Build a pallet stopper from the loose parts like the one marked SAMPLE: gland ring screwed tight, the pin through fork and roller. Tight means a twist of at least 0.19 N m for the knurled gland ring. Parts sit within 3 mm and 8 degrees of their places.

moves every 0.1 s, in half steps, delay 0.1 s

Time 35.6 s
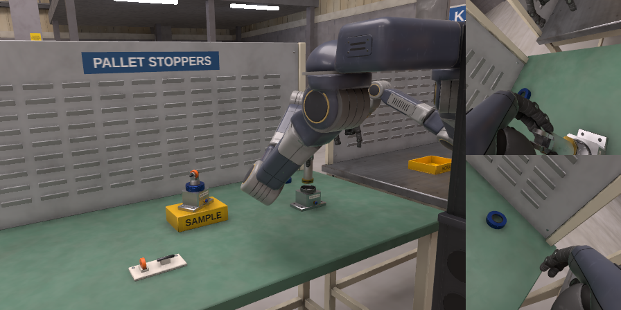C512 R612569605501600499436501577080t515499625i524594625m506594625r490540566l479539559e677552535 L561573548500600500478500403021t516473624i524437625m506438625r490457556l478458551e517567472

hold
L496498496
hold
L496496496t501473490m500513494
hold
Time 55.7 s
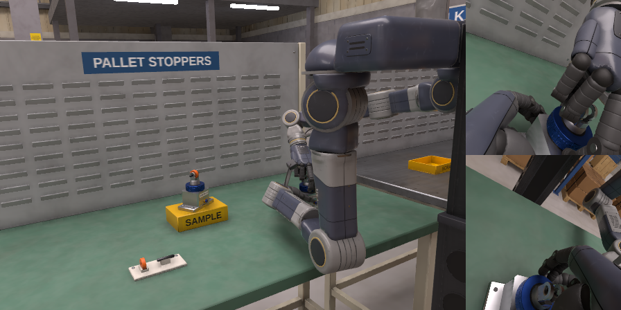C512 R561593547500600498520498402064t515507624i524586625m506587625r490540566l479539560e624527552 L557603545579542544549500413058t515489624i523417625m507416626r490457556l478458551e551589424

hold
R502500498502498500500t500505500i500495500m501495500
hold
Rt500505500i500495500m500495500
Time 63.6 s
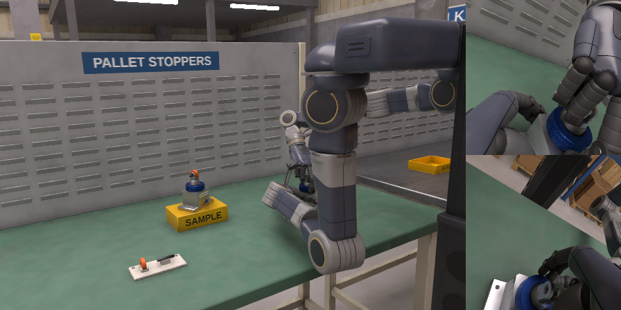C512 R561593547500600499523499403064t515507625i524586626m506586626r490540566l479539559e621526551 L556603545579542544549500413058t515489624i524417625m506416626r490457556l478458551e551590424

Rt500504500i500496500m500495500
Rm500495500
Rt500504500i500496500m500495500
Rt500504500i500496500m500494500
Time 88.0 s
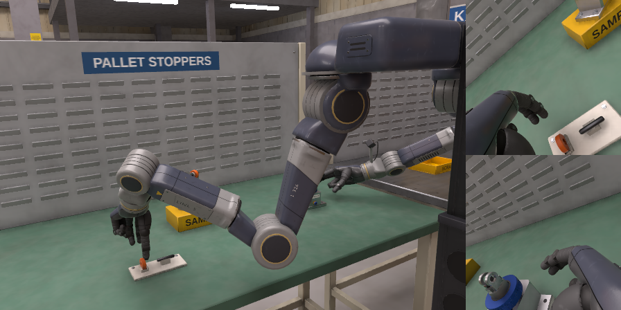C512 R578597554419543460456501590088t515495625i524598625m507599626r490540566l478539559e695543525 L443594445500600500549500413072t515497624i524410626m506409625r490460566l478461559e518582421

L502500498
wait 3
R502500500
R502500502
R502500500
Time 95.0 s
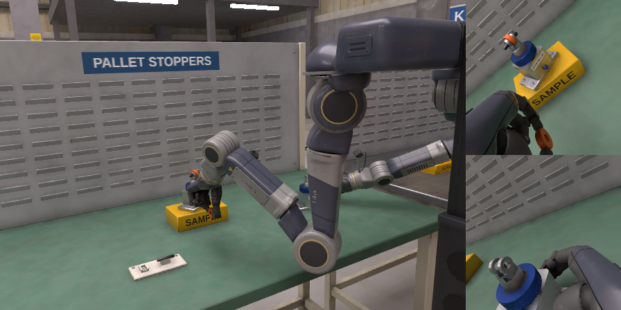C512 R565603549418542461457500590059t515510625i524584625m506584625r490542556l478542551e688555524 L482591481500600500548500412013t517472607i517435607m506455563r490458556l478458551e543589428

L578484564
L578484564
L578484564502502500500
L578484564e471496511
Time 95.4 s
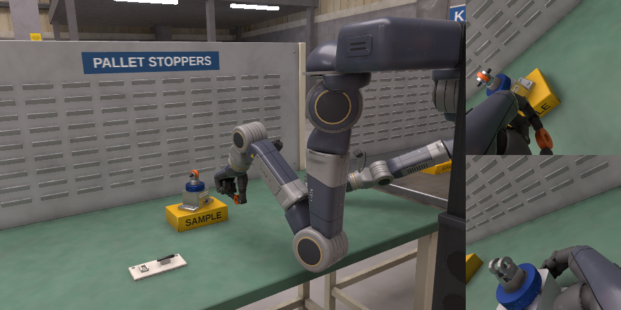C512 R565603549418542461457500590059t515510625i524584625m506584625r490542556l478542551e688555524 L499588496500600500547500412013t517472607i517435607m506455563r490458556l478458551e544589429

L578484564500502500500
L578486564
L580484564
L578484564502502498500
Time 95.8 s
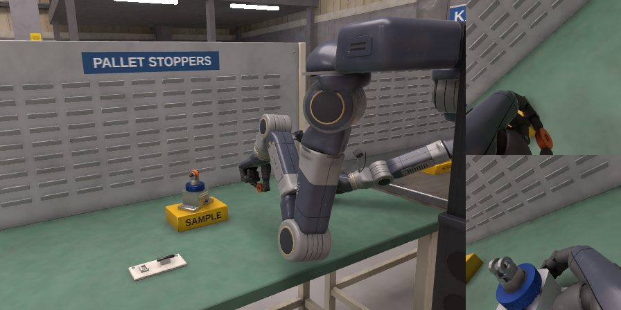C512 R565603549418542461457500590059t515510625i524584625m506584625r490542556l478542551e688555524 L519584512500600500546500411013t517472607i517435607m506455563r490458556l478458551e536588434

L578484564
L578484562
L578484564500502500500
L578488564
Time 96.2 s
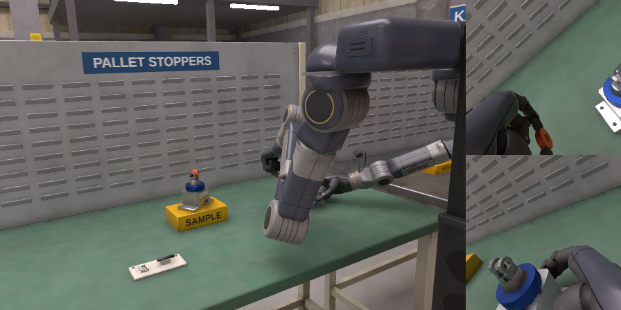C512 R565603549418542461457500590059t515510625i524584625m506584625r490542556l478542551e688555524 L534581525500600500545500411013t517472607i517435607m506455563r490458556l478458551e528584448

L578490564
L576494562e509466571
L573498557502502498500e514468562
Ri499493500m501491498 L554500542e516476542
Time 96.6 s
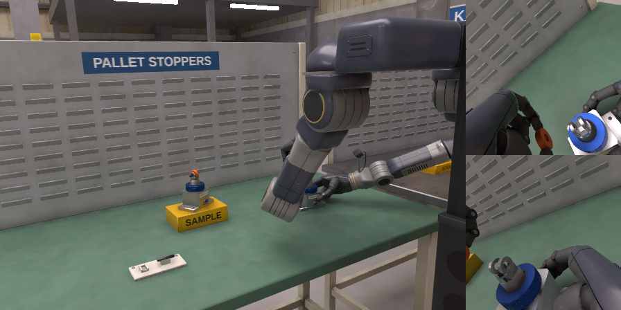C512 R566603549418542461457500590059t515510625i524584625m506584625r490542556l478542551e688555524 L554579542500600500544500410013t517472607i517435607m506455563r490458556l478458551e529576466

L534500525
L515500510
hold
hold
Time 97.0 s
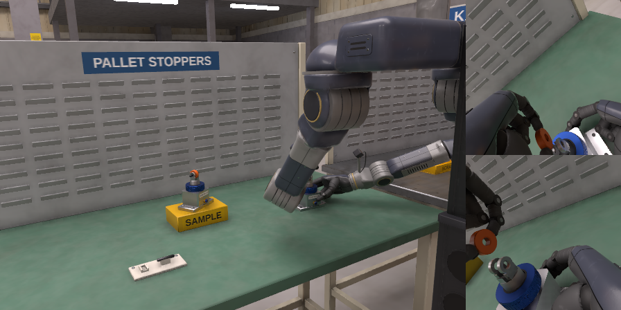C512 R566603549418542461457500590059t515510625i524584626m507584625r490542556l478542551e688555523 L560580547500600500544500410013t517472607i517435607m506455563r490458556l478458551e531573473

hold
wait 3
L498498496
hold
L498500498
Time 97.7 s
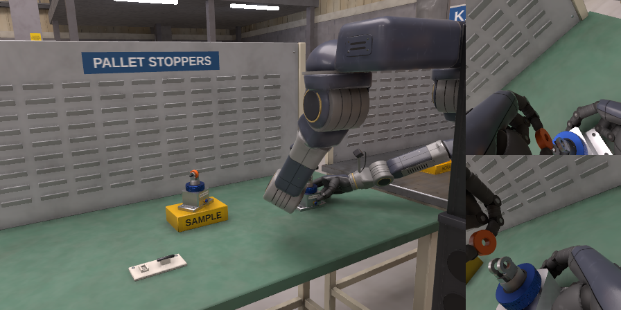C512 R566603549418542461457500590059t515510625i524584626m507584625r490542556l478542551e688555523 L560580547501600500544500410013t517472607i517435607m506455563r490458556l478458551e531573472

hold
hold
L501504494500502498500
L501512492502502496500
L499516494502502496500
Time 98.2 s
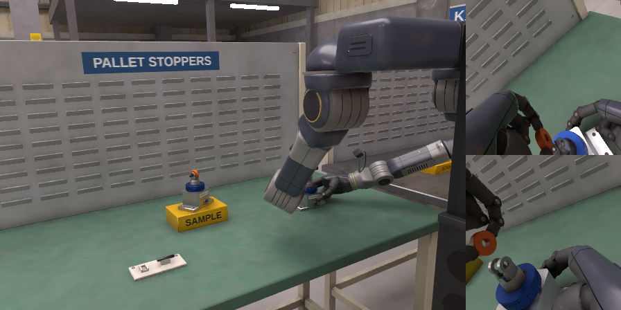C512 R566603549418542461457500590059t515510625i524584626m507584625r490542556l478542551e688555523 L560580547501600500543500410013t517472607i517435607m506455563r490458556l478458551e531573472

L498518496
L500520496
L500522496
L500520498
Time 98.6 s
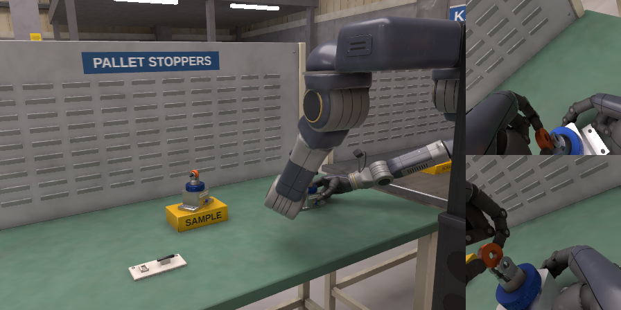C512 R566603549418542461457500590059t515510625i524584626m507584625r490542556l478542551e688555523 L560585546503600501542500409013t517472607i517435607m506455563r490458556l478458551e531576468

L500516498
L498508498
L498502498
hold
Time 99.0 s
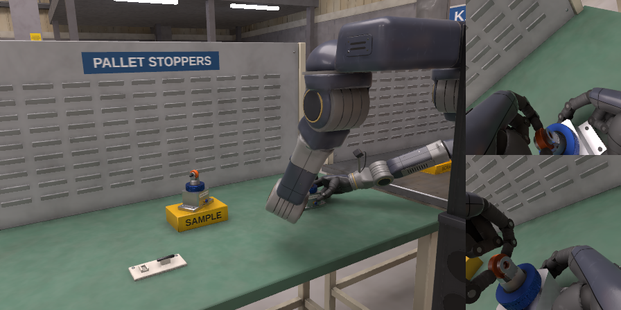C512 R566603549418542461457500590059t515510625i524584626m507584625r490542556l478542551e688555523 L560588546503600501542500409013t517472607i517435607m506455563r490458556l478458551e532577466

L500500496
Lt500495497i501506498r500499499
Lt500498499i500502499r500499500
Lt500501500i500499500r500501500
Lt500503500i500498500r500501500
Lt500504500i500497500
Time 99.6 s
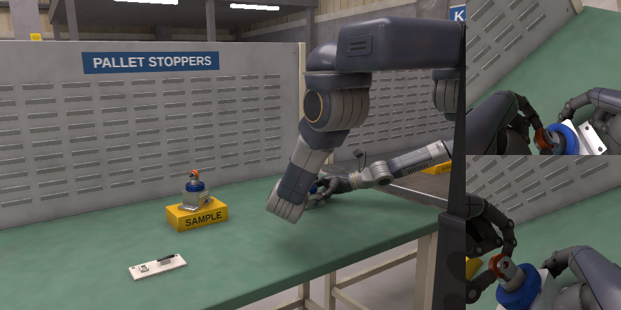C512 R566603549418542461457500590059t515510625i524584626m507584625r490542556l478542551e688555524 L560588546503600501542500409013t517472606i517434607m506455563r490458556l478458551e532577466

Lt499505500i499496500
Li499496500m500501505r500501502l500501501
Lm500502507r500501506l501502505
L500494498m500502507r500501505l500501504
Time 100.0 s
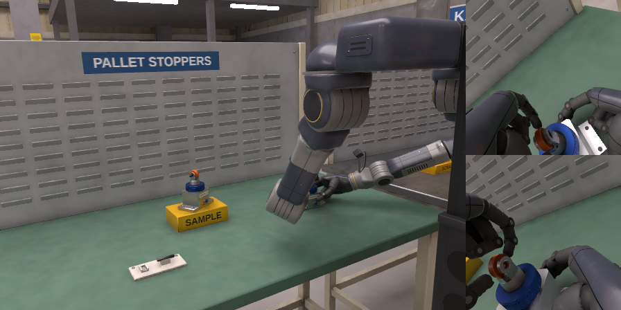C512 R566603549418542461457500590059t515510625i524584626m507584625r490542556l478542551e688555524 L560589546503600501542500409021t516478606i517429608m506456564r490459557l478459552e532577466

L500482498m500500506
L498466496m500499504r500500502l500500502
L489458487m500499503r500500502
L478458478t501496500i501504500r500500504l501501504
